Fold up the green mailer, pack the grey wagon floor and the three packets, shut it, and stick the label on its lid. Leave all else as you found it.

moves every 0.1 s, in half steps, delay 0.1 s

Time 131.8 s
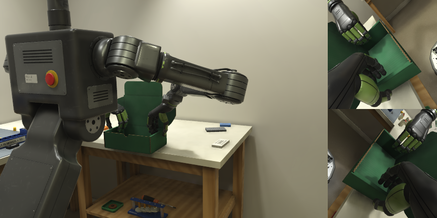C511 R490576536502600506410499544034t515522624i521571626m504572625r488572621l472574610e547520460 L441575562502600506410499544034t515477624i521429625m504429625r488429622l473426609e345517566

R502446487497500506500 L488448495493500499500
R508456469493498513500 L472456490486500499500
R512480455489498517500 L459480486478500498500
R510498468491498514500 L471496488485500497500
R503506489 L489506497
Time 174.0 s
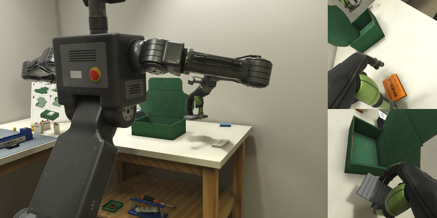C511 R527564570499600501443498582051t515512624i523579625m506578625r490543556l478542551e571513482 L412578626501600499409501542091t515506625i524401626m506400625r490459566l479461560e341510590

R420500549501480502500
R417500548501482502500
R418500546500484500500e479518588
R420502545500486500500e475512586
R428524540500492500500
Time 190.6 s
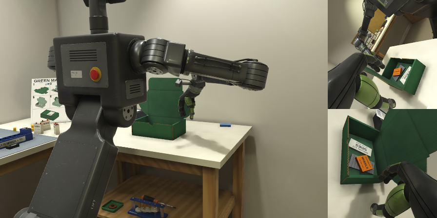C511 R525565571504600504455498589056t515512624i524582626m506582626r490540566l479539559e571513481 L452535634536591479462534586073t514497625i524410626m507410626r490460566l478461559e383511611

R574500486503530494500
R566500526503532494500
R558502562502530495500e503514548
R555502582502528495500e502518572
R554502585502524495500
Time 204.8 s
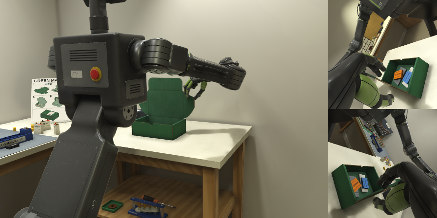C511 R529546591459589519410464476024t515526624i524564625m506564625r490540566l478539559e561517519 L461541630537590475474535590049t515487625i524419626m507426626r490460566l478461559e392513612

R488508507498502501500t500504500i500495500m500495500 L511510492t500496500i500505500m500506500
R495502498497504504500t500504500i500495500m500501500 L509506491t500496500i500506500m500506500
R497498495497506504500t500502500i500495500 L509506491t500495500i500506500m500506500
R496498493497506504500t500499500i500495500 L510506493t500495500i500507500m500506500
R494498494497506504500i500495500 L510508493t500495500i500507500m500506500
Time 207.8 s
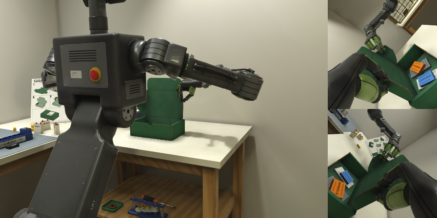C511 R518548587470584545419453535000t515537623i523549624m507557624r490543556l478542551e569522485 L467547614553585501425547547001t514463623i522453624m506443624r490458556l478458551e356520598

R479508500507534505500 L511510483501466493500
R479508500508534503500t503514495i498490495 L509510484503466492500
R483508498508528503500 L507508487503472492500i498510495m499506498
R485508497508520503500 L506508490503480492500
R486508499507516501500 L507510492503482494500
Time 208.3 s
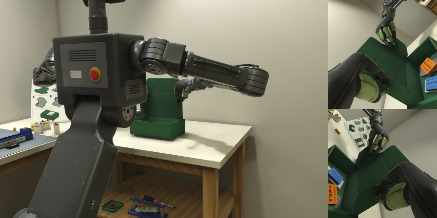C511 R514548586482580557434447553000t514538623i522549624m506556624r490543556l478542551e570517479 L469548611556580519418552525000t514463623i522452624m506445624r490457556l478458551e350516595

R485510497509514500500i498489494m499496498 L505512488507484492500
R481514490517512498500 L501516484514488488500
R483520484524510494500 L496522480519490485500
R483526480528508490500 L492528477523492483500
R484528479532506488500 L491530478526494482500i497511494m500503498
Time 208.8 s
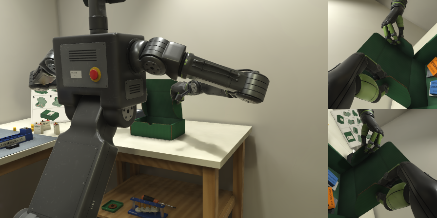C511 R510550584492570571438441552000t514538623i523550624m505555624r490543556l478542551e565529471 L469550606562570535422558523000t514463623i523452624m505446624r490457556l478458551e346528587

R486532478532504488500 L489534479528494481500
R486536478532504488500 L489538479529496482500
R486536478531504486500t504513496i497487494m500496499 L489538479529496482500
R489538479530504484500 L488538481530496484500
R492540481528498481500 L488542486532500488500t504489497i498513494
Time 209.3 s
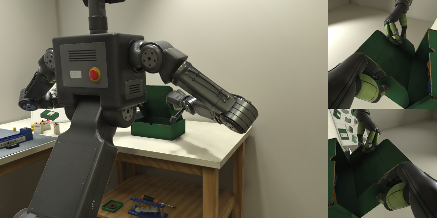C511 R507557577503546589432436536000t514538623i525549624m505556624r490543556l478542551e550546456 L466557600571547553431563536000t513463622i522451624m505445623r490457556l478458551e343545566

R495542482525494480500 L487542489534506491500
R500544487522490477500 L487542493531510495500
R501542488519488476500 L489540497529512496500
R502528495510492485500t506514495 L494526501518508500500
L499512503507504501500t506488496m500503499
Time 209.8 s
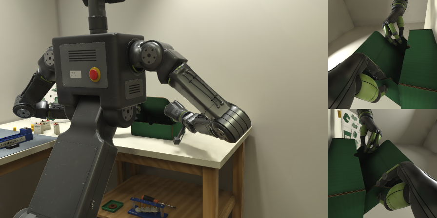C511 R506564573503526597420443518000t513537623i525547623m506556625r490543556l478542551e547547454 L463565597577527557439555557000t512464623i519452624m505445623r490457556l478458551e342547563

hold
Rt507514495i494489494
Lt505491498i501510495m500502499
Lt502497500i500503499m500501500
Lt500501500i499499500m500499500
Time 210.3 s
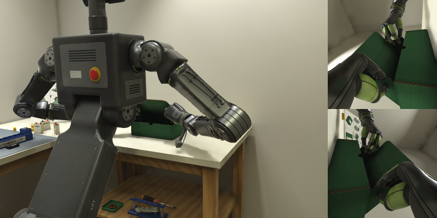C511 R506565573503524597419444516000t513538623i524548624m506556625r490543556l478542551e547547454 L463566597579525557440554560001t512464623i521452624m506445624r490457556l478458551e342546563

Rt508513496 Lt500503500i498497500m500497500
Lt500505500i499494501m500495500
Lt502518501i499477501m500484501r500501502l500501504
Lt504520501i501481501m500484501r500502506l500501503
Rt509514496i495488494 Lt505517500i503485500r500501505l501502506
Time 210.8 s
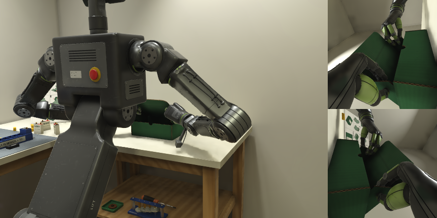C511 R506565573503524597419444516000t513538623i524547623m506557625r490543556l478542551e547547454 L463566597578525557440553559034t513480624i519433625m506430625r490459559l478459554e342546563

Lt502502500i504493500
Lt500496500i503496500r500500502l500500503
L497498499498500501500i502498500m501499500r500500502l500500502
L485490490495508507500t500497500r500500502
L471480479491516514500r500500502
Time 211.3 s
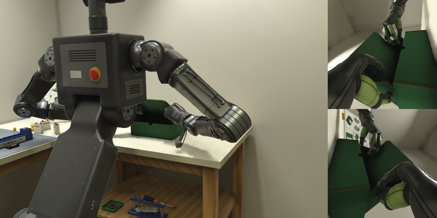C511 R506565573503524597419444516000t513538623i523548624m506557625r490543556l478542551e547547454 L462566596579528554440553560041t515482624i523426625m506426625r490459564l478461559e340543565

L463476472494522519500r500500502l501500501
L458476472498524522500
L461476487493520522500r500501501
R503504501 L465472503487516523500
L467470515481514524500
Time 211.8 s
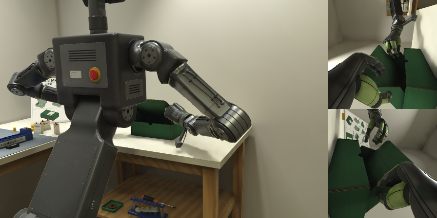C511 R506566573503524597418444516000t513538623i523548624m506557625r490543556l478542551e547547454 L451560591580547537442546567041t515481624i524426625m507426625r490460566l479461560e333518576

L468472521475510525500
L471472522472508524500
L475472522473508521500
L483470518471508522500
L491464514471508522500
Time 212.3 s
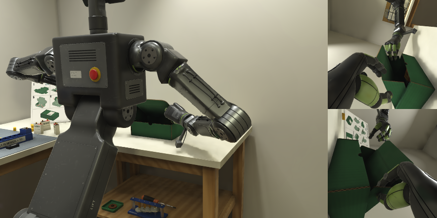C511 R506566573503524597418444516000t513538623i523548624m506557625r490543556l478542551e547547454 L443553595569570516437549561041t515481624i524426625m507426625r490460566l479461560e331505579

L510452511470508520500
L529442507470508520500
L544438502470506520500
L554440494469504519500
L568460475475504513500
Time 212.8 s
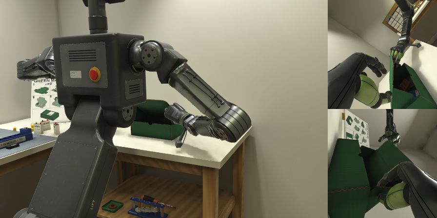C511 R506566573503524597418444516000t513538623i523548624m506557625r490543556l478542551e547547454 L449540596557582493432551552041t515481624i524426625m507426625r490460566l479461560e338509586

L581480457481502508500
L586492448486502503500
L583496447488502502500
L569498450491500500500
Rt510513495 L549500460
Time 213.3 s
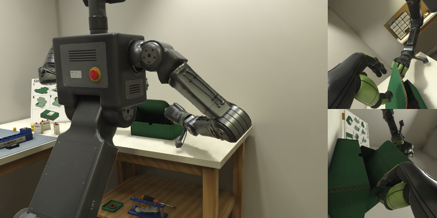C511 R506566573503524597419444516000t513538623i523548624m506558625r490543556l478542551e547547454 L473536583551583478430555545041t515481624i524426625m507426625r490460566l479461560e359516601

L532506470497500499500
L518512475e519514506
L510516477e510514502
L507516478e504510500
L502510487e502506499
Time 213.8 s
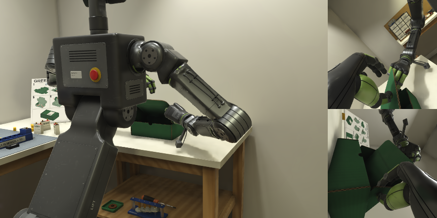C511 R506566573503525597418444516000t513538623i523548624m506558625r490543556l478542551e548547454 L478540576551583477430556545040t515481624i524426625m507426625r490460566l479461560e364519603

hold
Lt500500501
hold
hold
Lt501500500
L500500500
L502502499
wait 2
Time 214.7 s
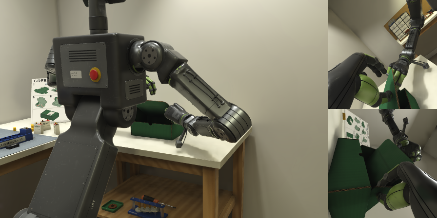C511 R506566573503525597418445517000t513538623i523548624m506558625r490543556l478542551e547547454 L479541575551583477430556545039t515480624i524426625m507426625r490460566l479461560e365519603

R500500500500498500500 Lt501501500
L500498500
Rt505506498i498494497m500497499
Rt501500500i500499500m500499500 Lt500502500
Rt500498500i500502500m500502500
Rt501496500i500505500m500504500
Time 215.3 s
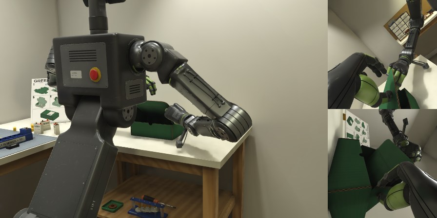C511 R506566573502525597418445516002t512537623i523549624m506558626r490543556l478542551e548546454 L479541576551583477430556545040t515481624i524426625m507426625r490460566l479461560e365519603

Rt502489500i501517501m500511499r500499502l500499501
Rt502475501i501526501m500522500r500498505l501497503
Rt501481501i500519501m500517500r500499504l501498505
Rt501489501i500514500m500509500r500497504
Ri500506500r500498504l500500502
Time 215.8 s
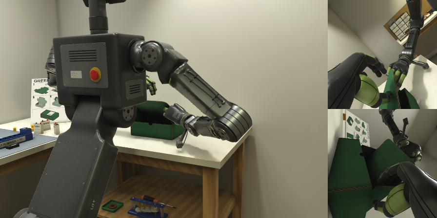C511 R506566573502525597418445516047t514515624i524574625m506579625r490542560l479539555e548546454 L479541576551583477430556545041t515481624i524426625m507426625r490460566l479461560e365519603

Rl500500502 Lt500500501
Rr500500502
Rr500500502l500500502
R495492491496496500500r500500502
R489482474487490500500l501500502 Lt500500499
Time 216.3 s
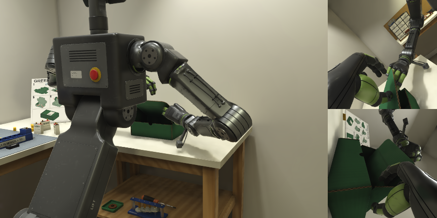C511 R506566572501526597418445516050t515514625i524579625m506580625r490540565l478539558e549545454 L479541576551583477430556545040t515481625i524426625m507426625r490460566l479461560e365519603

R487476459483484498500
R490476451482478491500
R503478458480480492500
R525484471475488495500
R546488489471498502500 L496506493500498500500
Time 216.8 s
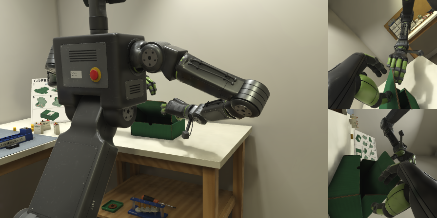C511 R506561562488545589414451513050t515514625i524579625m506580625r490540566l479539559e562523453 L479541576551583477430556545040t515481624i524426625m507426625r490460566l479461560e365519603

R563490503470506507500 L491520487500496500500
R572494512469510510500 L488532481500494500500
R572494516469512510500 L487536480500492500500
R568492523467512511500 L490536481502492499500
R561492526467512511500 L491536482502492499500t502502500
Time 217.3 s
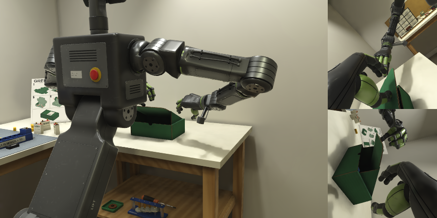C511 R525561565490568572419452534050t515514625i524579625m506580625r490540566l479539559e567510457 L477549572552583481427555541039t514480624i524426625m507426625r490460566l479461560e361521601

R545492537468508508500 L490536485502492499500t502502501
R521492548470504502500 L492534489504494498500
R506490558469502501500 L493534490504494498500
R498490569468502499500 L493536490502492499500
R493490576464502496500 L494538492502490499500t502502500
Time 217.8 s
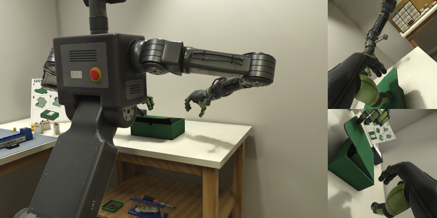C511 R531561578490587548421463550050t515514625i524579625m506580625r490540566l479539559e571508474 L475559569554583486425555537040t515480625i524426625m507426625r490460566l479461560e359523599

R489490578464502496500 L494538494502490499500
R486490575464502496500 L494534494502492499500
R479490568464502496500 L497520495502494499500t501503500
R471492561467504497500 L498506496
R456498550468508499500
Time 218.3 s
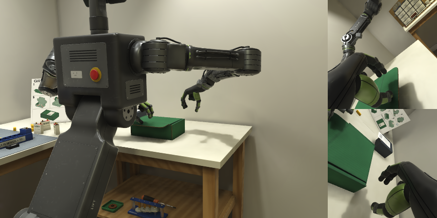C511 R527561596494599516421486560050t515514625i524579625m506580625r490540566l479539559e569502505 L475566568556583491423555533040t516481624i524426625m507426625r490460566l479461560e358528596

R445504541468512499500 Lt500502500
R441508538469516501500
R438512537471518502500
R434514537471520502500
R434514537471520502500
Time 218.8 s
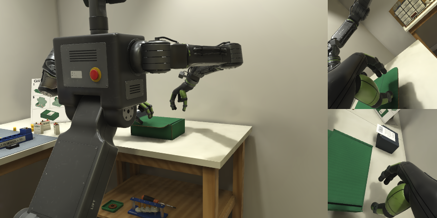C511 R513563606494599489430504571050t515514625i524579625m506580625r490540566l479539559e561497524 L474566568555583491423555533041t516481624i524426625m507426625r490460566l479461560e357528596

R435516539471520502500 Lt499501500
R439514534476520501500
R465508519487512500500 Lt499501501
R490502503 Lt499501501
hold
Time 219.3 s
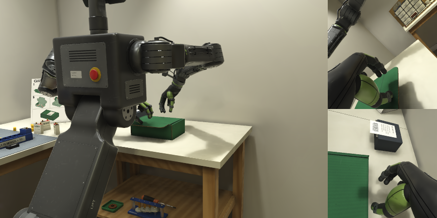C511 R499567613491595470441519579050t515514625i524579625m506580625r490540566l479539559e547497542 L474566568556583491423555533040t515481625i524426625m507426625r490460566l479461560e357528596

Lt499501500
hold
hold
R499496498 L503498496
hold
hold
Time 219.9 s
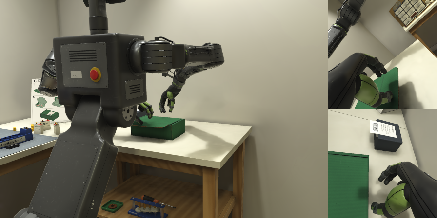C511 R499567613491595471441519579050t515514625i524579625m506580625r490540566l479539559e547497541 L474566568556583491423555533041t515481625i524426625m507426625r490460566l479461560e358528596

R500500496499502498500
R495512491492504493500
R489522488487506489500
R488524486487506489500 Lt500500499
R491520487490506489500
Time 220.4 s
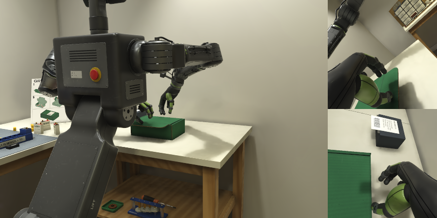C511 R498570612494594466444526579050t515514625i524579625m506580625r490540566l479539559e545496543 L475566568556583491423555533041t515481625i524426625m507426625r490460566l479461560e358529596

R496516488494504494500
R496512488497502499500e492494506 L501500497
R497512490e494492506 L501510497
R498508492e495494503 L500522500500498500500t501500501e500516491
R498508492 L503526501500496500500
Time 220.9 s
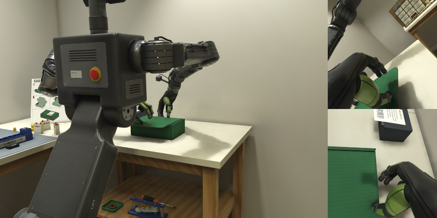C511 R497574609497592461448532579051t515514625i524579625m506580625r490540566l479539559e542494546 L474568568556583491423555533040t515480624i524426625m507426625r490460566l479461560e357530595

R498508492500500500500 L503528501499496498500
Rt502502500 L504530500
L504534500499496498500t501505501
Rt503502500 L502534495t501507501
R502508495497500499500t503502500 L497532490t501509501
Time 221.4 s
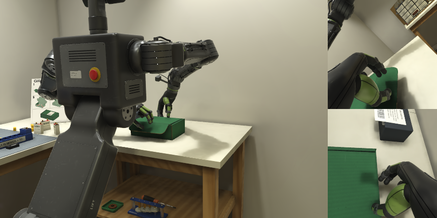C511 R496574609498592460448533579051t514513624i524579625m506580625r490540566l479539559e541494546 L474575569557582492423557530034t515474624i524426625m507426625r490460566l479461560e358533593

R499506498489494492500t503502500 L498532492t500511501e515490515
R496502502482486487500t503502500 L501532497t499512501
R498498505488478490500 L503520501t498511501
R497496504496474497500t499500500 Lt497506501
R501496502500472500500 Lt498500500m499500501
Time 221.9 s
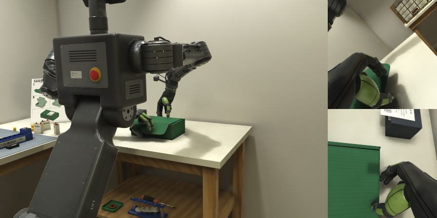C511 R497575610509587452444544570049t517515624i524579625m506580625r490540566l479539559e534495551 L474581568557582492423557529045t517485625i524426625m507425625r490460566l479461560e360531596

R503498501503472501500t499499500i500501500 Lt499491499i500503500m499502500r500500499l500500499
R503500501505474504500t499499500 L502494499t500485497i500505499m499505499r500500497l500500497
R503500501506474508500 L504490503t500483497i499506499m500507499e498502496
R503500501509474509500 L505486504t499489498r500500497l501500497e495508491
R503502496510476511500i502499500 L504484503t498496500i500499500m500504500r500500497e493512488
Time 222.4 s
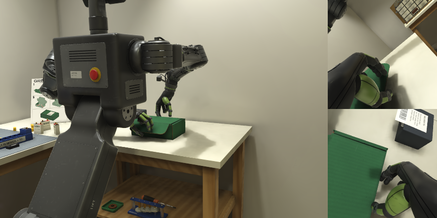C511 R498575612518590460425539553051t515515624i522580625m506580625r490540566l479539559e532499552 L474581568557582492423557529029t518474623i523431624m506427625r490460563l479461557e359532595

R503502494510486515500 L504484503t497501501m500501500l500500498e495508491
R504504491510496519500 L506484503t497503501i501497501m500499500r500499497l500500498e499502498
R504504491509498520500 L507482505t496504500i500497500r500499499l500499499e501500502
R504504491508500520500i503498500 L506482503t495504500i500498500
R502504490508504520500 L505482504t494506501i500497501m500498501r500500504l500501503
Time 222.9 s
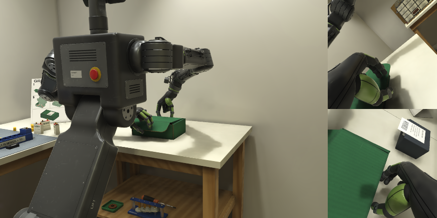C511 R499576612507595470416521550050t515515624i522580625m506580625r490540566l479539559e539503547 L474577569557582492423557529033t520476624i523428625m506428625r490459560l479460554e358533593

R501504488508506519500 L505482504t493506501i500498501l500501503
R498504488508508519500i503500500 L507482505t492504500
R498504488507508517500 L507480505t491502500m500499500r500500502l500500502
R497502490503504510500 L508474507t490500499r500500502
R495500491 L510470511t490499499l500500502
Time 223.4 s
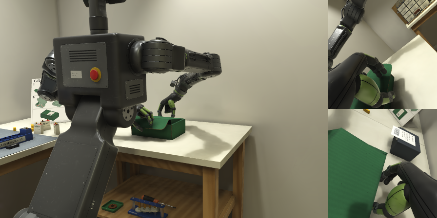C511 R499577611490597478418504557050t514515624i523578625m506580625r490540566l479539559e546508541 L475574570557582492423556529043t519484625i523426626m507426625r491460564l479461558e357533593

Ri503501501 L510468515t490497499r500500502
L511470517t491497499
Rt501499500 L514474522t492496499
L515480524
Ri502502500 L513486520504494500500t494496499m499502500
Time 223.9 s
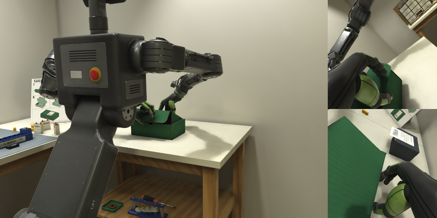C511 R499577611489597478418504557050t514514624i524578626m506580625r490540566l479539559e546508541 L477567574558581492423557529043t513483624i523426626m507424625r491460566l478461559e359530596

L511490512506486499500t496496499m499503500e502518490
Rt501499501 L509494504508480498500t498496499e497552463
L509496500508476498500t500496499e495588430
Rt502499500 L506500503506472499500t501497500m498503500e501602411
L506502511504472500500t503500501e510594409
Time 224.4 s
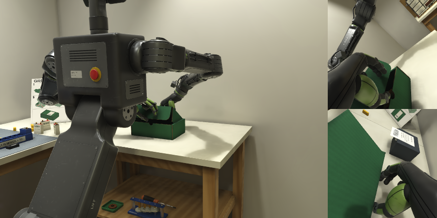C511 R499577611489597478418504557050t514515625i525580626m506580625r490540566l479539559e546508541 L480565576559581505420557520038t510479623i523426626m507425625r491460566l479461559e358546583

Ri500501499 L505504513503478501500t505502501m498503500e515568429
Ri500500499 L503502510501488502500e511532465
L502502508501494502500e506508490
Ri501499500 Le502500499
Ri501498500
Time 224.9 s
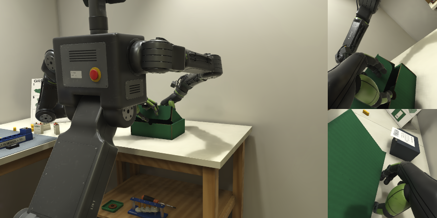C511 R498577611489597478418504557050t514515624i524581625m506580625r490540566l479539559e546508541 L481566577558581513418557511039t514480624i523426626m506427626r491460566l479461559e360555573

Rt502497500 Lm500501500
L499506503
Rt503497501i500498501 L499514503m500500499e500506491
L498520501l500500501e499510485
L498522501e499510485
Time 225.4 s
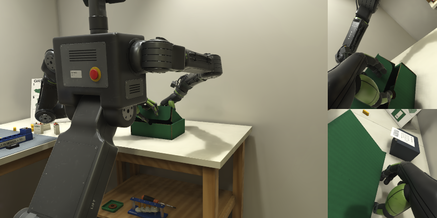C511 R498577611489597478418504557051t514514624i523580625m506580625r490540566l479539559e545508541 L480567577558580514419557512039t515480624i523426626m506427625r491460566l479461559e360556571

Ri501498500 L498522501m499499500e499510485
L497524499e499508485
Rt504498500 L498524496m499499501e499506485
R498500492498500501500 L499522498e499506485
L500516500e500504491
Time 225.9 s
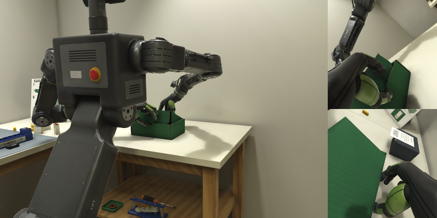C511 R498577611489597478418504557051t514514625i523579626m506580625r490540566l479539559e545508542 L479572575558580514418557512039t515480624i523426626m506427625r491460566l479461560e359559565

Rt505498500i502498500 Lm500498501
Ri502498499
hold
Rt505498500 Lm500497501
R499498494t502510500i501489500m501490500 L499502498t501497499i500502499m500501500l499500500
R501496497t501507499i500497500m500497499 L494500489t501491499i500505499m500503499r499500498l499500499
